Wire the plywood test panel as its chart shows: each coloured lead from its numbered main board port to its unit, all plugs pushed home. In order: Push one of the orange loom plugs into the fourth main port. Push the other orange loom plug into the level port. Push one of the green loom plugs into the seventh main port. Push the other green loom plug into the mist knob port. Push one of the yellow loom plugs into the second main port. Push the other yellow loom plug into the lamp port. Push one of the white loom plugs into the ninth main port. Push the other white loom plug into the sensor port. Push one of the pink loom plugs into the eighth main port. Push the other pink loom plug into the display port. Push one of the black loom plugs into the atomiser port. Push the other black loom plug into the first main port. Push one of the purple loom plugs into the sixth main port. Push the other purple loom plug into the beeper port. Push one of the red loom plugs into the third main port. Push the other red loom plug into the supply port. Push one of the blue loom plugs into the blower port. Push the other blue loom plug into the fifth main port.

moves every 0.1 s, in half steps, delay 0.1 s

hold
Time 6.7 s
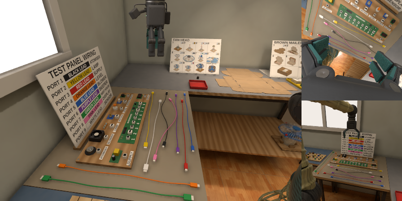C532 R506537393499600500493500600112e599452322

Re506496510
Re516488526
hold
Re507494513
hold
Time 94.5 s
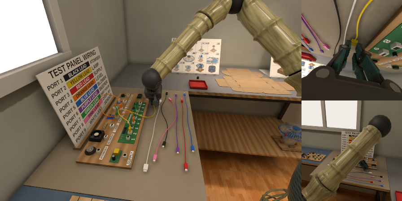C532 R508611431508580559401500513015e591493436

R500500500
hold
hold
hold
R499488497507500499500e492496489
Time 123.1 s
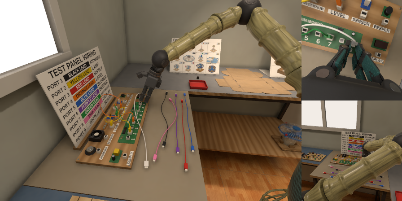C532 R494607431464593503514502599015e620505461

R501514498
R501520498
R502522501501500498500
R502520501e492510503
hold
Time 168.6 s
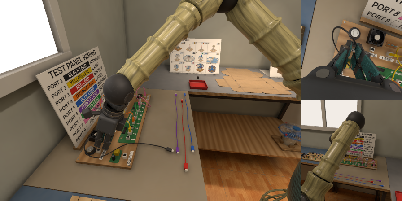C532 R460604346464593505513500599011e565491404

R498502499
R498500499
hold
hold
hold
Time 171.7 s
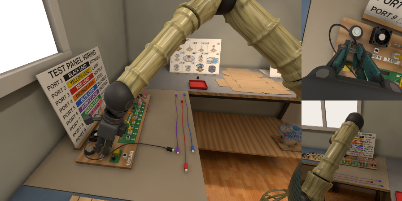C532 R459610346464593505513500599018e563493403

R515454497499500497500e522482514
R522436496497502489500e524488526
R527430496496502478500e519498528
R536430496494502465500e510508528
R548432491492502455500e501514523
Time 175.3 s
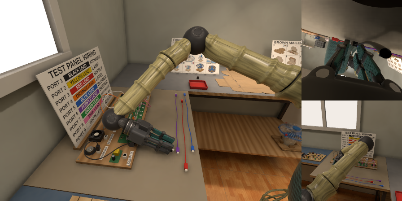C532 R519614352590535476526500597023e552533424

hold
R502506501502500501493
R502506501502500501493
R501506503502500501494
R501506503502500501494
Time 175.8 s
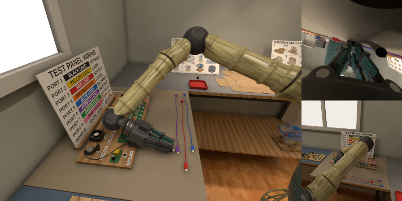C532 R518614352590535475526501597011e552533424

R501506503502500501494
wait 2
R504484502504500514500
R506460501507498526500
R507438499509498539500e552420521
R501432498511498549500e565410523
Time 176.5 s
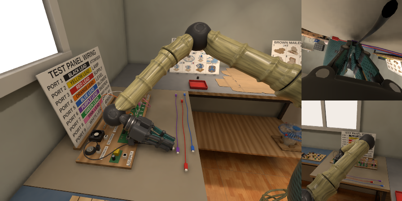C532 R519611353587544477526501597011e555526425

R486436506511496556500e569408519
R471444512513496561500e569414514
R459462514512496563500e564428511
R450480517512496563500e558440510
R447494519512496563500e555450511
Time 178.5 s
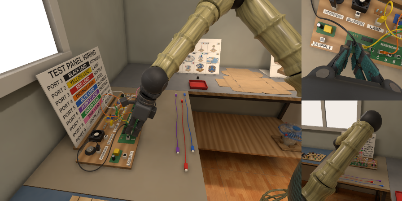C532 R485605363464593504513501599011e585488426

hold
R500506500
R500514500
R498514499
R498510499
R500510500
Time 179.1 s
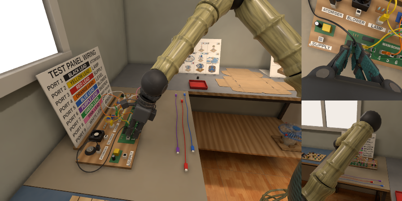C532 R485607363464593504513501599011e583489425

R500516500e492510503
R500520500
R500522500
R500522500
R500514500
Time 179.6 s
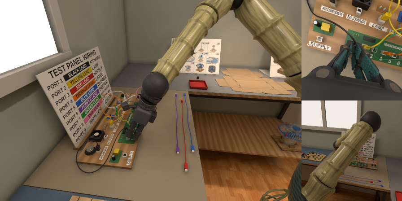C532 R485609363463593504513501599011e582489425

R500504500
R500496500
hold
R500496500
hold
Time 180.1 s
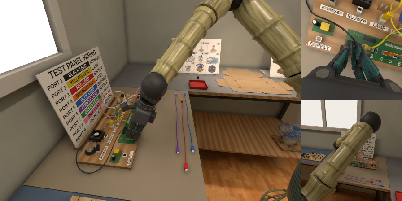C532 R485610363464593504513501599011e582490425

hold
R500498500
R500502500500500500510
R500502500500500500507
hold
hold
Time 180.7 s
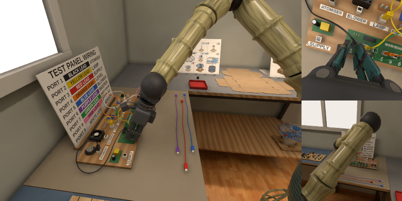C532 R485610363465593504513501599021e582490425

R503496499
R507474499
R511452497498502499500e527488512
R514438494490510493500e531496528
R516438495481518485500e531508536
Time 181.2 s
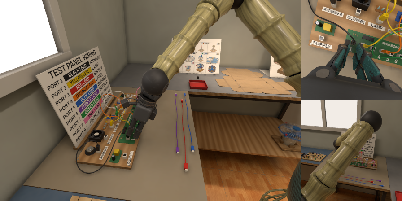C532 R486605363465593503514502599018e585488426

R517438493473524479500e527518544
R521440491467528473500
R530444491461534471500
R541452490459536467500
R550462490457536466500e533542558
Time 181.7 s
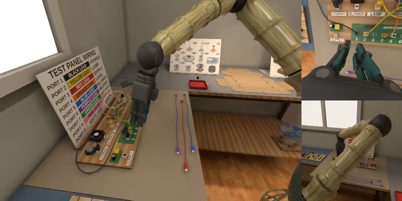C532 R492588361483597484539522589018e593492438

R553474490457538466516e535548562
R556482489457538466500e538550561
R556484489457536466500e543552564
R557486490458536469500e547554561
R557490491458538469500e553558562
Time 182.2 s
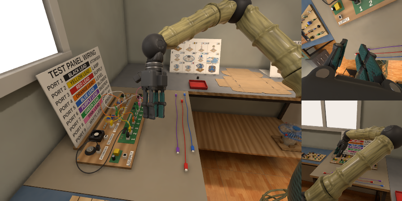C532 R507581359500587450574534558034e603504453

R558490492457538466500
R557492494457536466500
R556500493456536468500
R553512494458536469500
R543528496461534471500
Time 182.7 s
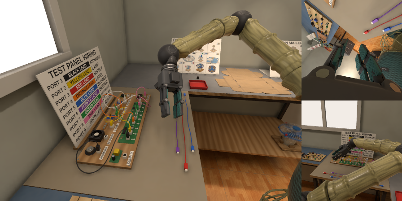C532 R522578357499560420596522516034e620520469

R530542498465530472500
R518560496473522479500e522574527
R509576496481516485500e504564518
R504580493e490548511
R501576494496502498500
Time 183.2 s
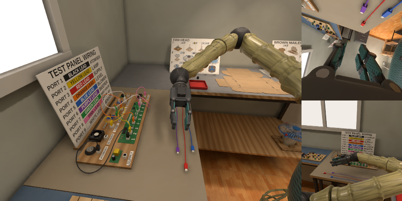C532 R529592356489537408599501488034e629539478

R499562493
R500548496
R501528498
R501510498
hold
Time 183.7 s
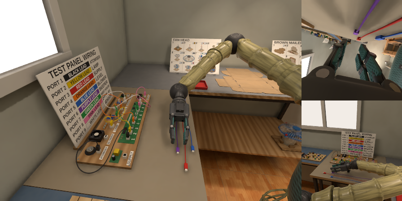C532 R529607355488535407599500487034e625545479

hold
hold
R497516496500502500486
R497530492
R498530495
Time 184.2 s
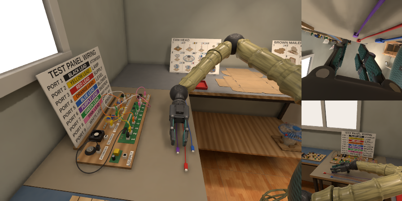C532 R529610354488535407599500487023e624546479

R499522497
R501512498
R501508498
hold
hold
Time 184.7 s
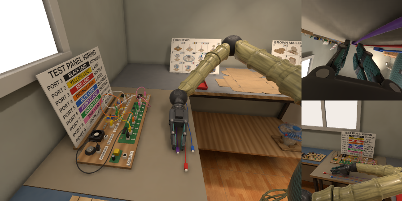C532 R529614354487535407599500486020e622548479

hold
R500502500501500498480
hold
hold
R501502498
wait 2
R495484504505496503500
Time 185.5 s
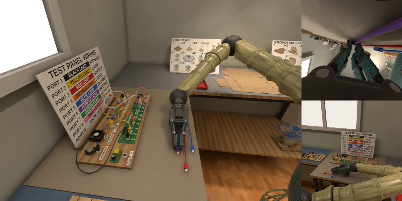C532 R529614354487535407599500486011e622548479

R489464512511492506500e499470493
R485450515517486511500e497454489
R483448516525478518500e489440483
R478450525531472523500e482430475
R474452532534468525500e479426471
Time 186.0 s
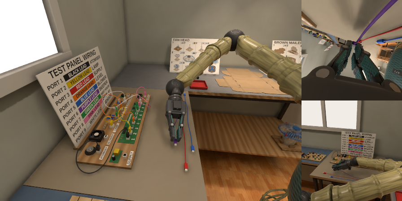C532 R526605358493546411599510497011e621539476

R468458540537466529500e477430470
R465470545539466529500e475434466
R465482549539466529500e478442468
R466492552540466530500e479452471
R468496553541466529500
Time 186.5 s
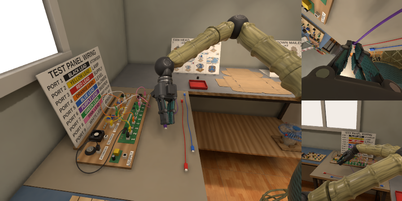C532 R518595369502572431589530534011e616521469

R468500553541466529500
R468500553540464530500
R469500554540464530500
R468502556540466530500e499470481
R468504556540466530500e501476485
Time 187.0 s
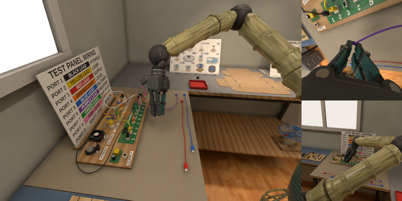C532 R509595384496592461563532571011e613510462

R469504554539466529500e505474487
R469504554539466529500e506476489
R469510549538468527500e505482491
R470516543534470525500e500486491
R468524535529474522500e493492492
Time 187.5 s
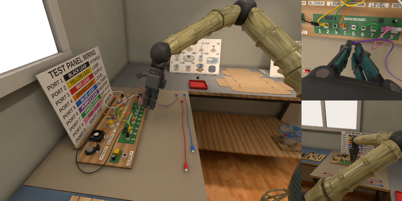C532 R500596399477597492530515594011e614505459

R468528526524480519500e486496493
R472532515514488512500e480500492
R477528506506496506500e477504492
R483520502
R491512500
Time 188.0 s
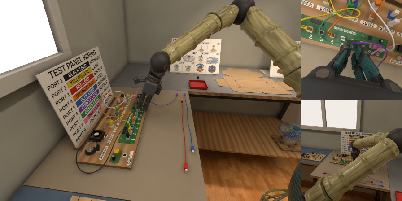C532 R492603405465593504514501599011e610504457

hold
R498502499
hold
hold
hold
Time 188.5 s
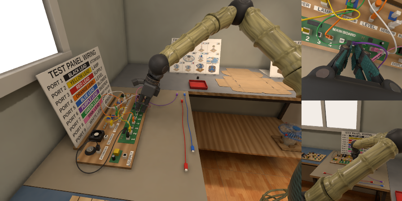C532 R491605405464593504514501599011e608505457

R501506498
R501512498
R501512498
R501510498
R501512498
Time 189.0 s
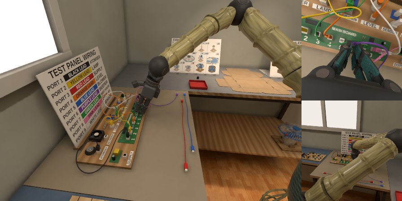C532 R491607405464593504514501599011e607505456

R500516500
R500520500
R500526500
R502528501500498496500
hold
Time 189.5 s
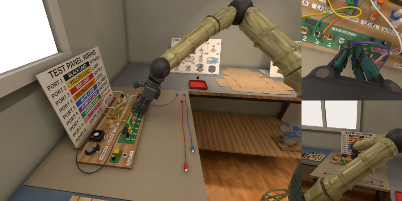C532 R491608405462592505514501599012e607505456

R500514500e492510503
R500504500
R500502500
hold
hold
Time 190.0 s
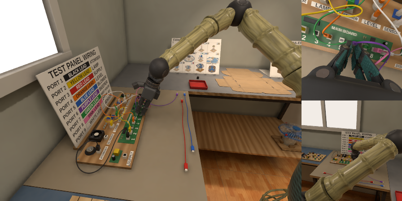C532 R491609405464593504513501599011e607506457

R501498498
R501494498
hold
R502498501
R502502501
R500504500
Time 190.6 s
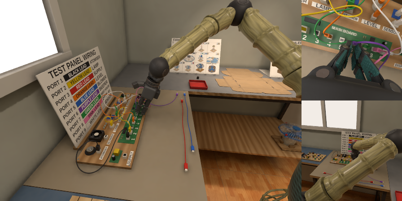C532 R491608405464593504513500599011e607506457

R501508498
R501516498
R501520498
R501524498
R503522499
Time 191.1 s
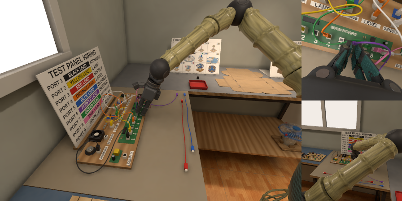C532 R491610405463593505514500599011e607506457

R503514499
R502504501
R501496498
R501496498
R501496498
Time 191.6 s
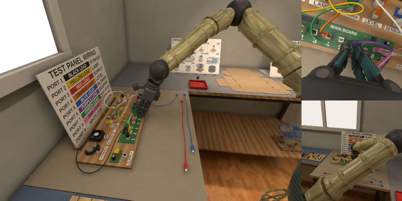C532 R491611405464593504513501599011e606506456

hold
hold
R503498499e501506503
R503500499500500500510e502508505
R503502499500500500507
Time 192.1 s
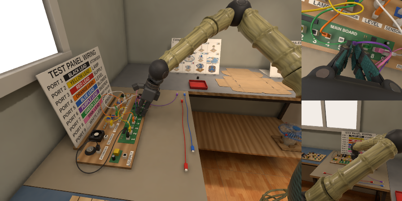C532 R491611405464593504513500599011e606506456

hold
hold
R500496500
R505474498
R511450497
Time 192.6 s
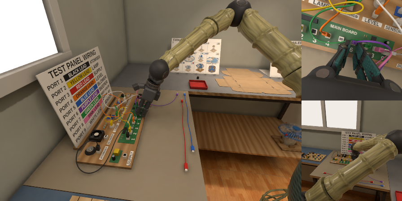C532 R491610406465593504514501599018e606507457

R516428495e537482503
R524418497e545482505
R543412496502498496500e555478507
R562414494506494489500e560476507
R569438507513486480500
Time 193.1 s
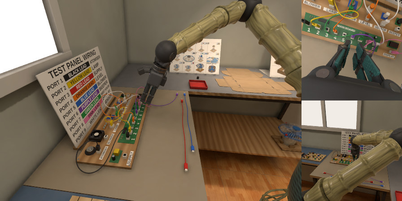C532 R500590405466594505512499599018e618501458

R565466527518478471500
R560482550522472462500
R556482566527468458500e505486491
R554482574528466456500e497486489
R554486578529466454516e492482485
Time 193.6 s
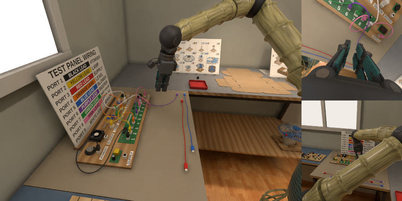C532 R517581416492598519485480597018e626497458

R551486579530466452500e488478480
R550486576531466453500e487476477
R548486575531466453500e489476478
R548488575531466453500e491478479
R548490575531464453500e492478480
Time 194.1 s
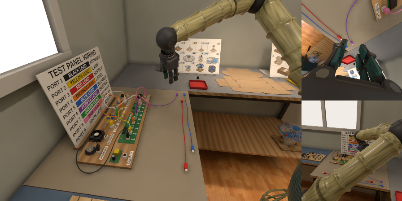C532 R531578438521586547445471578034e625492454

R548490573531464453500e496480482
R547498570531466455500e494476477
R544512566531466455500e482454452
R533536554530466457500e459460449
R521556534529468459500e436486462
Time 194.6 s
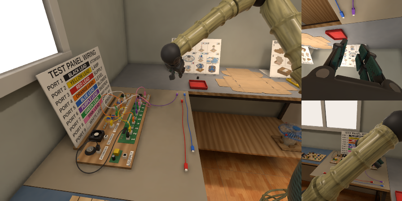C532 R543579457531558576414483548034e624485447

R509574518523472465500e419508473
R500580509518478471500e403506458
R501578503511486483500e406504451
R500572500506494494500e430520474
R503560504501498498500e457530500
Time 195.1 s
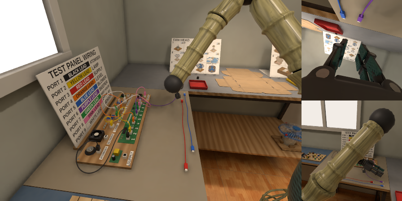C532 R544599461526536590404500528034e602485436

R503548506e475526509
R502526501
R500508496
hold
R500500500
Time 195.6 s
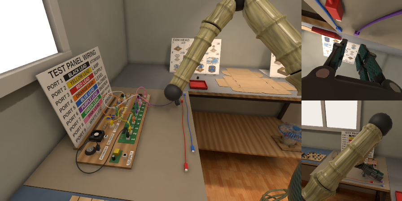C532 R545608461526536590404500528034e594490436

hold
hold
R500514504500500500486
R502528510
R501530507e488520510
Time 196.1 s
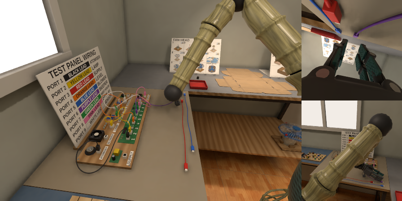C532 R545610462526536590404500528026e594491437

R502522501
R503512499
R501506498
hold
hold
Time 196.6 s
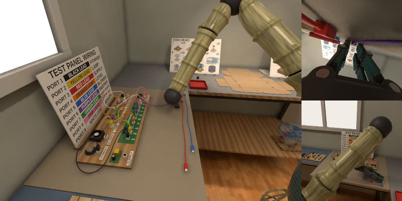C532 R545614463526536590404500528020e591494438

R500502500500500500480
hold
hold
R501502498
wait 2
R490480497496504503500
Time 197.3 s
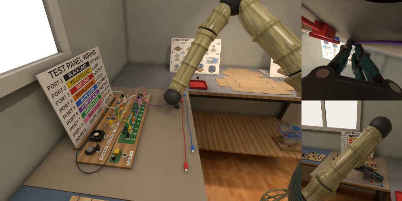C532 R545614463526535590404500528011e591494438

R480458496493508510500e533480506
R472438497487514520500e556476518
R465432497482522529500e567478524
R451430494477528535500e564484525
R439432488475532539500e552494525
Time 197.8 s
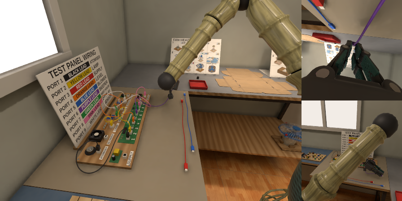C532 R537601462530550581410488541011e601489441

R427440484473532542500e535504523
R420452480472534544500e522512523
R416462478471534546500e511518522
R415468478471534546500e507520522
R415470478471534546500e502524522
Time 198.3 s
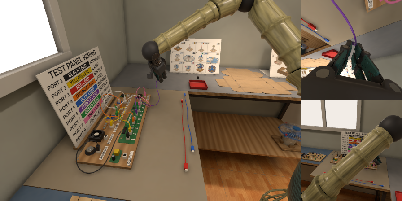C532 R517587457525581554437471572011e610491447

R414474479473534547500e502526522
R412484483473534547500e500528522
R412494487471534546500e497532523
R412508492471534546500e497538528
R414526495471534546500e499544531
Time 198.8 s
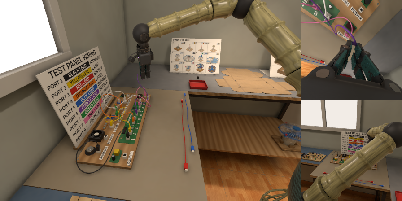C532 R493581452500597525477476594011e609498452

R432552500474532545500e511550540
R453572503476530542500e522554543
R471576503479526536500e524550540
R478570502483520527500e517544532
R479556500491512518500
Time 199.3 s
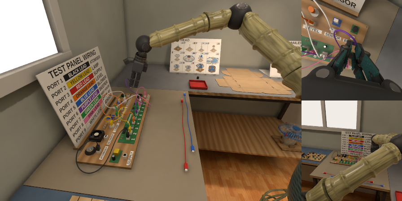C532 R478596453469595507510496599011e611510461

R482544500495504509500
R489528499
R494516499
hold
R498502499
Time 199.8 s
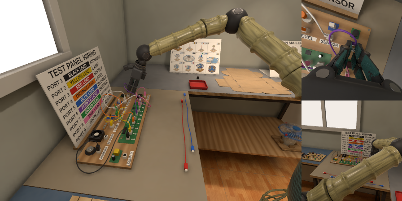C532 R474605454464593504513501599011e609515463

hold
hold
hold
R501504498
R501510498
R501512498
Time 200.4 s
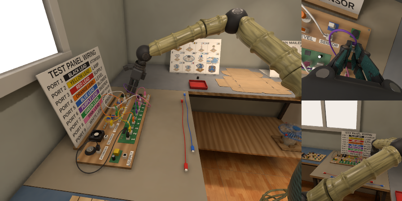C532 R474605454464593504513500599011e609515463

R501510498
R501510498
R503514499
R503520499
R501524498
